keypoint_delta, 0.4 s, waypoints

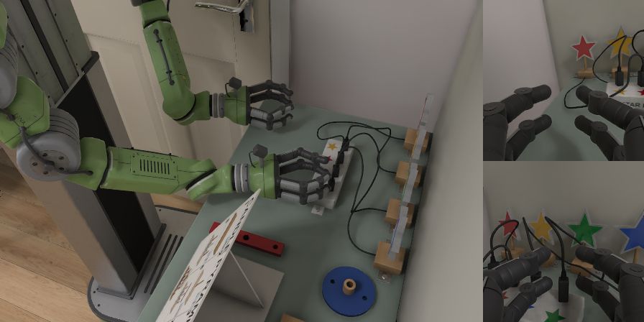R 116 696 569, 100 -4 -3, -3 -4 -100, 25, tips 18 -21 147, 18 21 147, -18 21 146, -18 -21 146. L 58 704 795, 100 6 0, -2 18 -98, 25, tips 19 20 146, 18 -21 146, -18 -21 147, -18 21 147. Base. Camera 782, -5 75 66, 100 7 0

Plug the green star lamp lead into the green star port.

R480482523504500462486497455t500500500i500500500m500500500r500500500 L499499501500501495500500504t500500500i500500501m500500500r500500500 B500500500
